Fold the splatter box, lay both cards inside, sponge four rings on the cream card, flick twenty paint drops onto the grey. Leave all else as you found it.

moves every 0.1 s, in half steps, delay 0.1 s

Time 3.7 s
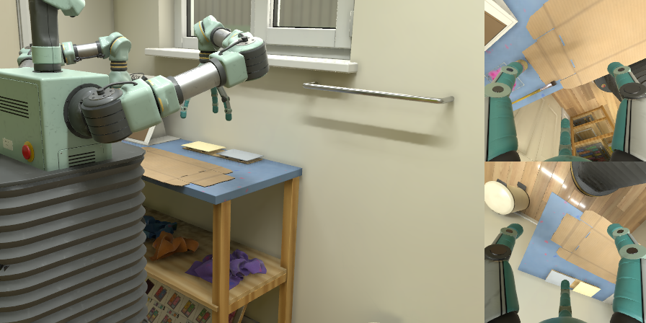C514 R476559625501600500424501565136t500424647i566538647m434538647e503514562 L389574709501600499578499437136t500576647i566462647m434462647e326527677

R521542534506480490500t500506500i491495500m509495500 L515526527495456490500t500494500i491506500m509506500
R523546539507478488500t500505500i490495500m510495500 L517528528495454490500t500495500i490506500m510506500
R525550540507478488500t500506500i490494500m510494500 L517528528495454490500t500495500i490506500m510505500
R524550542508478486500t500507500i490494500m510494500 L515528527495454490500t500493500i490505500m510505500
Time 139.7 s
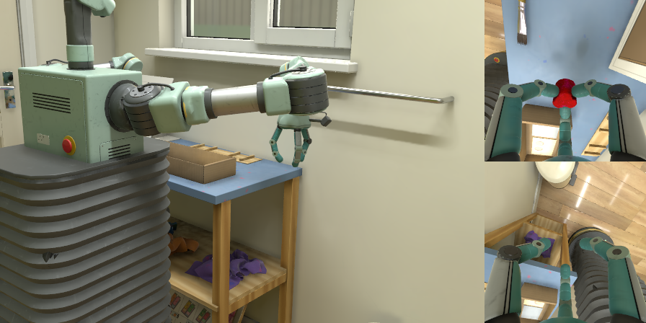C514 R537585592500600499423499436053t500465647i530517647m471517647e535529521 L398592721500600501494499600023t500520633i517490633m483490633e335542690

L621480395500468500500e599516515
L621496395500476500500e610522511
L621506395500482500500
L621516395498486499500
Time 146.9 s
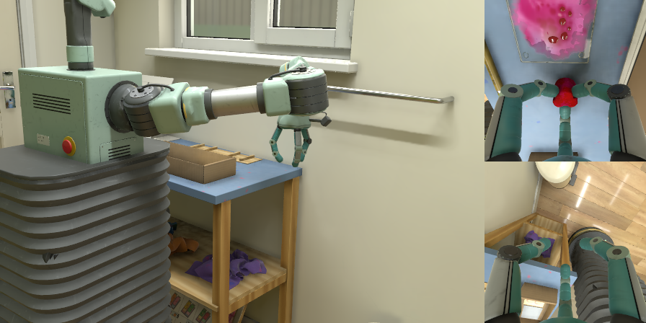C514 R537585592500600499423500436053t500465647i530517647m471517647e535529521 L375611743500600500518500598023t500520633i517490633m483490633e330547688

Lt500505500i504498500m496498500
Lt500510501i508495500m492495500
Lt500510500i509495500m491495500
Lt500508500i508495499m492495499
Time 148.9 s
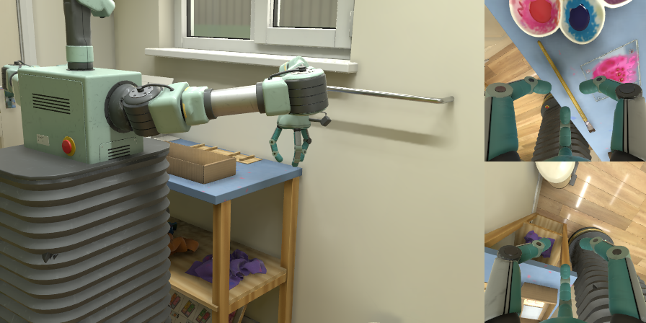C514 R536584592500600499423500436053t500465647i530517647m471517647e535529521 L331605745501600500564500577047t500532633i527485633m473484633e308542678

L490528498
hold
hold
hold
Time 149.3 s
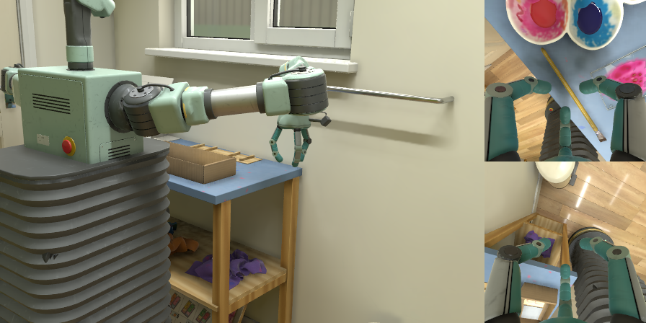C514 R537585592500600499423499436053t500465647i530517647m471517647e535529522 L329610745501600500566500575047t500532633i527485633m473484633e307544678

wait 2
L501496496
L502496494
hold
L501496496
hold
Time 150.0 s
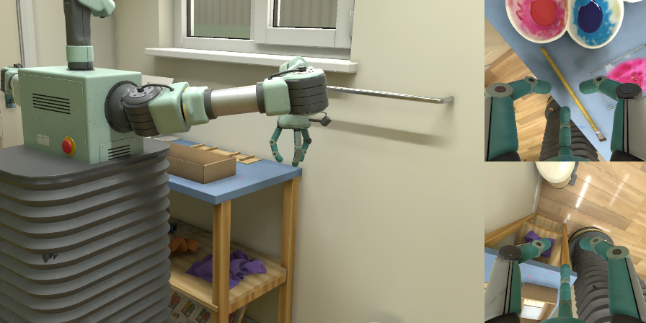C514 R537585592500600499423500436053t500465647i530517647m471517647e535529522 L329610745500600500566500575047t500532633i527485633m473484633e307545678

hold
L501512498t500496500i495502500m505503500
L501528496
L501536496i495502500
L501530498502498501500t500494500i495503500m505503500
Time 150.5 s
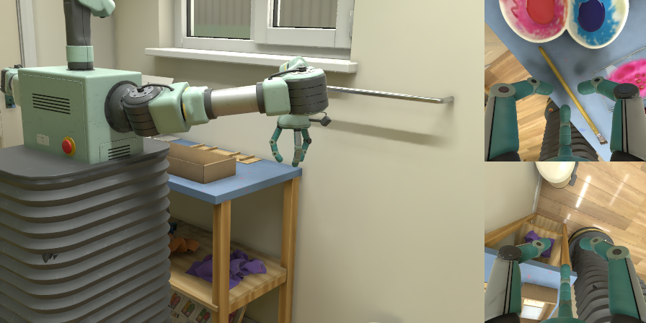C514 R537585592500600499423500436053t500465647i530517647m471517647e535529522 L329613744501600500566500575039t500528633i524486633m477487633e307545678

L501518498t500494500i496503500m505503500
Li496503500m505503500
Lt500497500i495503500m505503500
Lt500497500m505503500
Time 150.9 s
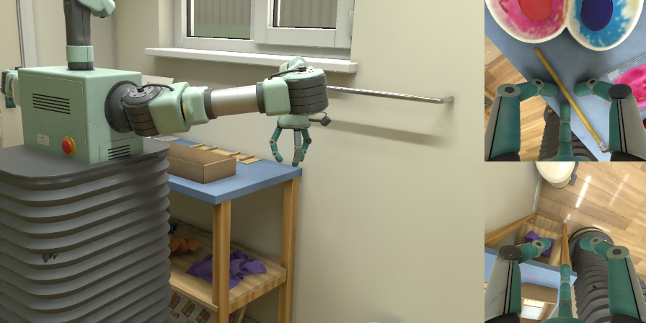C514 R537585592500600499423500436053t500465647i530517647m471517647e535529522 L330616744500600500566500576028t500522633i519489633m482490633e307547678

Lt500497500i495503500m505503500
Lt500496500i495503500m505503500
Lt500496500m504503500
Lt500496500i496503500m504503500
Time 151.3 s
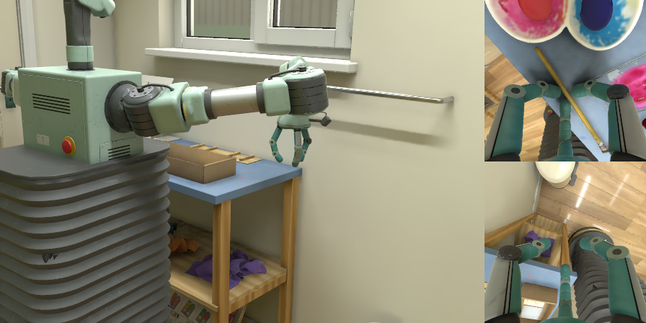C514 R537585592500600499423500436053t500465647i530517647m471517647e535529522 L330616744500600500566500576016t500519633i513492633m488493633e307547678

Lt500496500i496503500m505502500
Lt500495500i496502500m505502500
Lt500500499i495502500m505502500
Lt500501500i495502500m504503500
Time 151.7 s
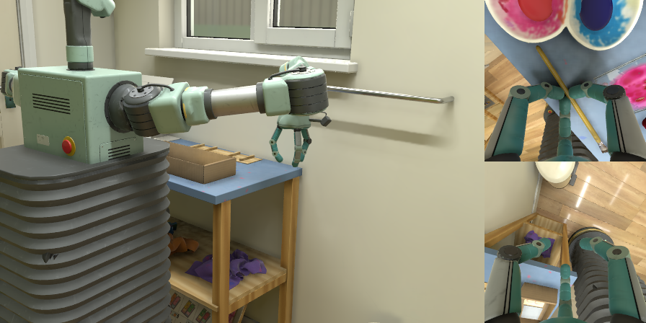C514 R537585592500600499423500436053t500465647i530517647m471517647e535529522 L330616744500600500566500575007t500514633i509495633m493495633e307547678

Li495503500
L499496497t500497499i498501498m502502498
L498482499t500495498i496502496m505503496
L500464500t500494497i495502495
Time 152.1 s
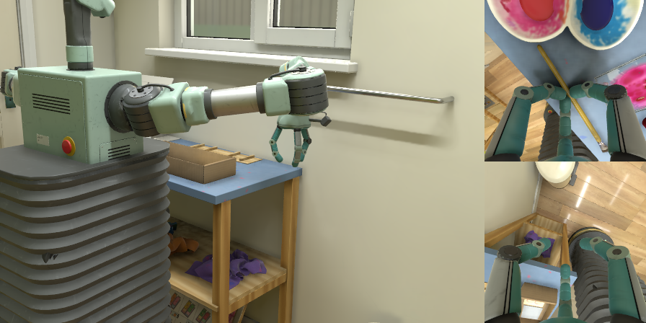C514 R537585592500600499423500436053t500465647i530517647m471517647e535529522 L329616744500600500566500576005t500515633i507497633m494496633e307547678

L499444497
L500430496
L500424496m506504495
L501422498t500495497i494504495
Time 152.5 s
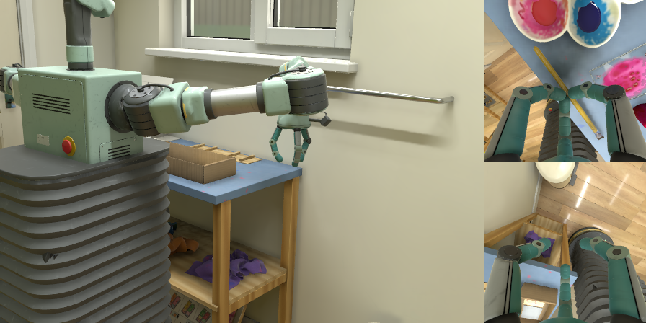C514 R537585592500600499423500436053t500465647i530517647m471517647e535529522 L329607744500600500566500576003t500514632i507496632m494495633e307544677

L501430498i493504495m507505494
L501440498t500494497
L501460498i492505494m508506493
Lt500493496i491505493m509507492
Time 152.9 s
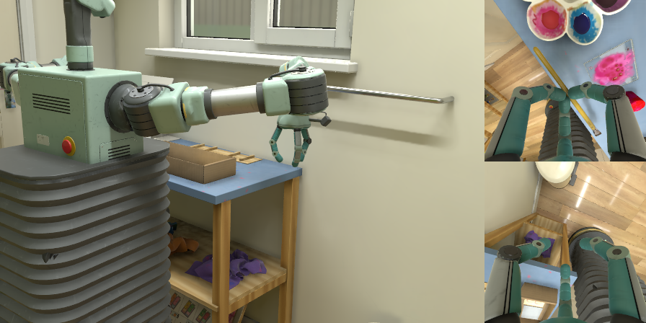C514 R537585592500600499423500436053t500465647i530517647m471517647e535529522 L329596744500600501566499575003t500513632i507496632m495495633e306540677

Li491506493
Lt500492495i490506492m510507491
Li490507491m511508490
hold
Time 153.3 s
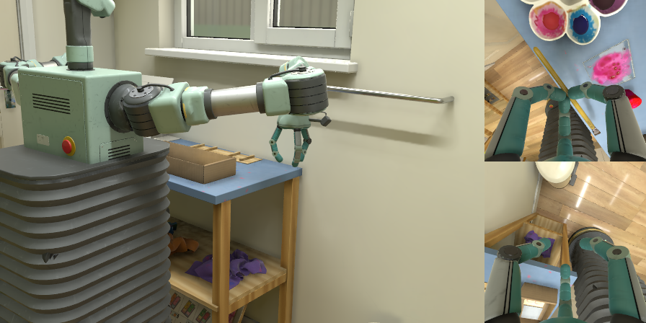C514 R537585592500600499423500436053t500465647i530517647m471517647e535529522 L329595745500600500566500576003t500513632i506496632m495495633e307539677

L503494499500506500500t500491494i488507490m512509489
L507488503502512501500
L514480508506524500500
L521472512511534500500
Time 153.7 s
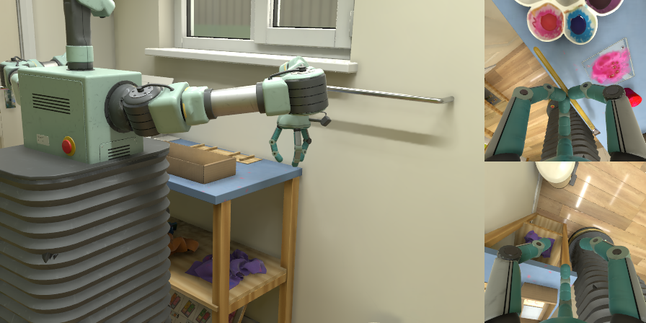C514 R536584592500600499423500436053t500465647i530517647m471517647e535529522 L330594745500600501569499573003t500513632i506496632m495495633e307539678

L526468515513542499500
L529464518515546500500
L531464519515546500500
L531464519515546500500
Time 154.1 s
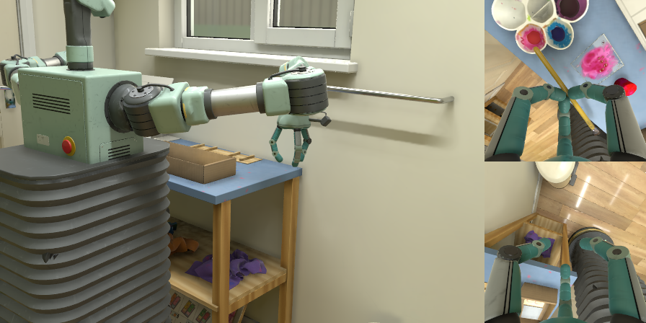C514 R537585592500600499423500436053t500465647i530517647m471517647e535529522 L334590748501600508584495555003t500513632i506496632m495495633e308538678

L531464519516546498500
L529464520516548498500
L529464520515548500500
L529464520515548500500
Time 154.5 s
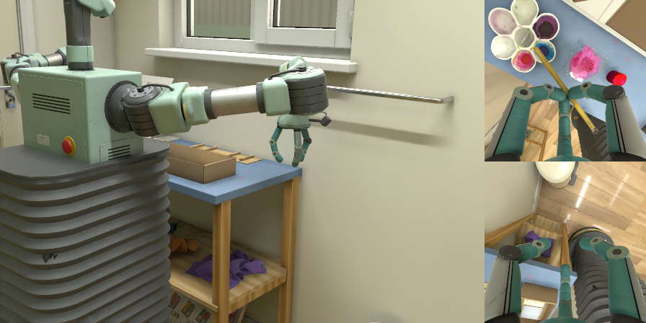C514 R537585592500600499423500436053t500465647i530517647m471517647e535529522 L340584752505599516595490530003t500513632i506496632m495495633e309536678

L529464518513546499500
L529466518513546499500
L529466518515546500500
L529464520515546500500
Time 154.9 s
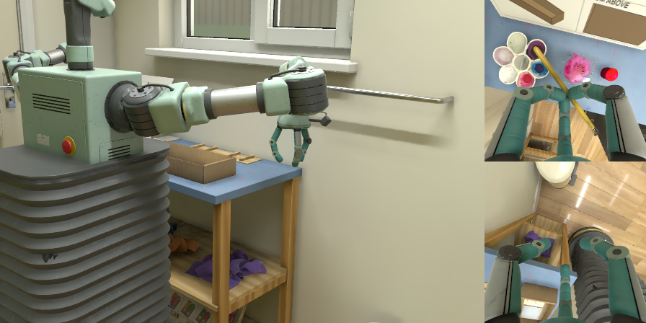C514 R537585592500600499423500436053t500465647i530517647m471517647e535529522 L345579756511597521599489502003t500513632i506496632m495495633e310535679

L529464520516546498500
L529464520516548498500
L529464520515548500500
L529464520515548500500
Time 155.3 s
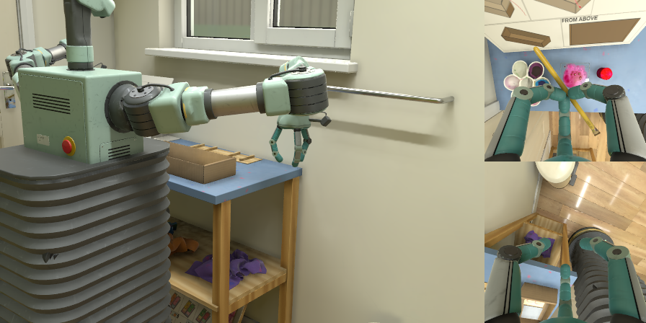C514 R537585592500600499423500436053t500465647i530517647m471517647e535529522 L350573760518595526596489474003t500513632i506496632m495495633e313533680

L529464520515546500500
L529466520515546500500
L529466520515546500500
L529466520516546498500
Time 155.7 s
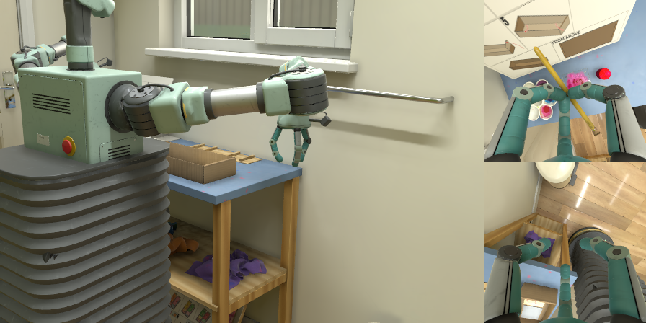C514 R537585592500600499423500436053t500465647i530517647m471517647e535529522 L355568764525593528586492449003t500513632i506496632m495495633e317531682

L528466517517546496500
L523468513517544489500
L519470505519540484500
L512474496520536476500
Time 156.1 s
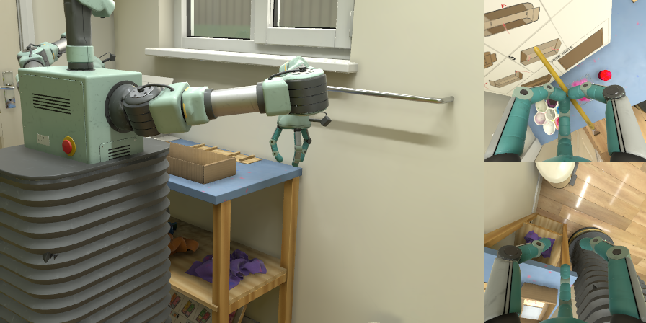C514 R537585592500600499423500436053t500465647i530517647m471517647e535529521 L360563767536589529569495428003t500513632i506496632m495495633e321529684

L509480488521530469500
L504484484520528465500
L501486481519526462500
L501486481520524461500
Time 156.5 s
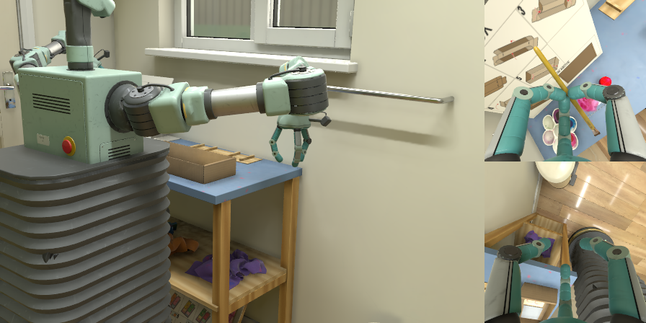C514 R536584592500600499423500436053t500465647i530517647m471517647e535529521 L362560766555578530554494416003t500513632i506496632m495495633e316533682

L503486482520524461500
L503486482520524461500
L502486484518522466500
Re501500503 L501488486513516473500e496538499
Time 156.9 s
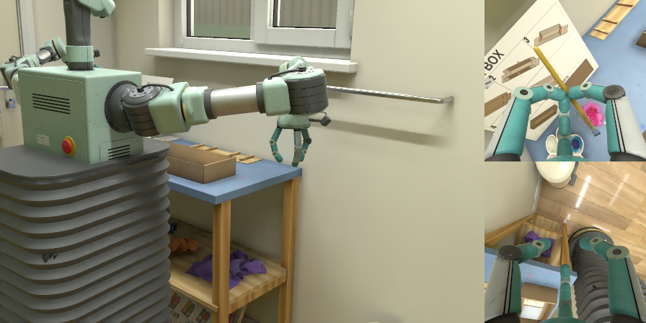C514 R536584592500600499423500436053t500465647i530517647m471517647e535529521 L363558763575560528540493409003t500513632i506496632m495495633e309539679

Re501500503 L504490489509512482500e510546506
L504496491504506489500e516550508
L500498494e515534510
Le512522507
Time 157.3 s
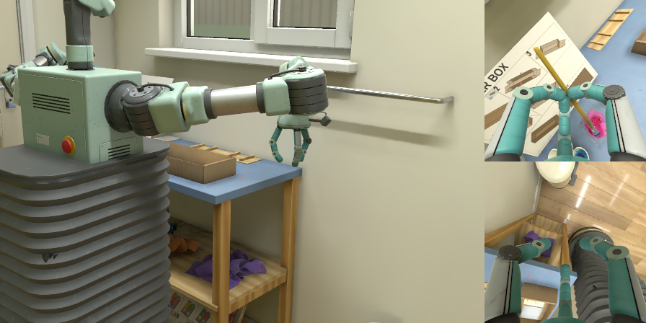C514 R537585592500600499423500436053t500465647i530517647m471517647e535529522 L364556762582550526533494406003t500513632i506496632m495495633e309545679

L497494497501500498500
L500496496
hold
hold
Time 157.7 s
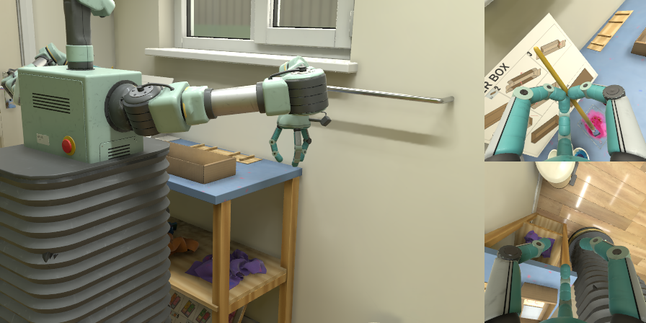C514 R536584592500600499423500436053t500465647i530517647m471517647e535529522 L363556762583549526533494406003t500513632i506496632m495495633e309548679

hold
L499496497501494496500
L499496497505486493500
L494494498509476488500
L493492497512468485500
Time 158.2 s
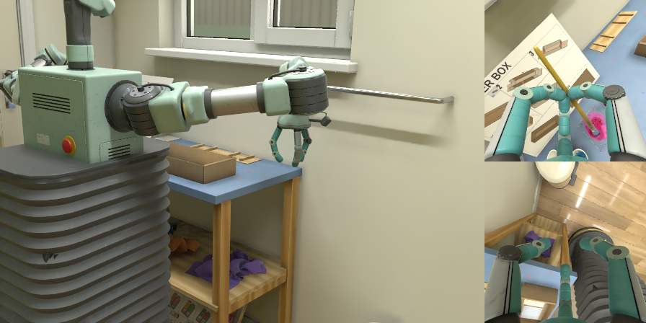C514 R537585592500600499423499436053t500465647i530517647m471517647e535529522 L363556762583547531537495407003t500513632i506496632m495495633e307549678

L494496498510470485500
L497504497510474487500
L500520496506484490500
L501534496
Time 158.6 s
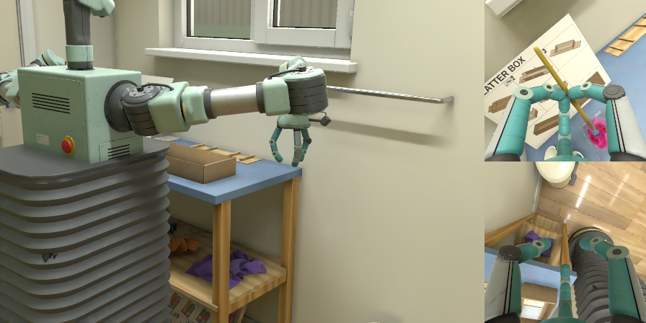C514 R536584592500600499423500436053t500465647i530517647m471517647e535529521 L362556762580539547552496414003t500513632i506496632m495495633e298551670

L501538496
L499534497
L499520497
hold
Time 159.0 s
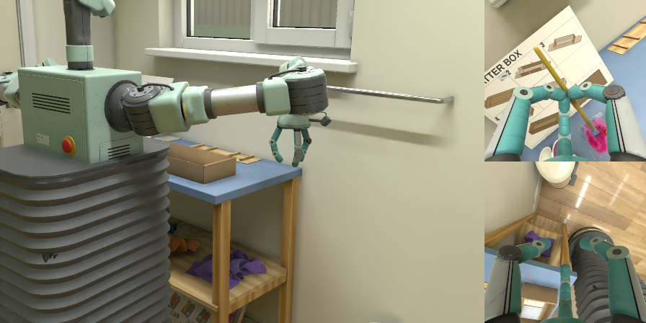C514 R537585592500600499423499436053t500465647i530517647m471517647e535529522 L363563762579537549553496416003t500513632i506496632m495495633e295552667

hold
hold
L499480497
L499462497499500502500
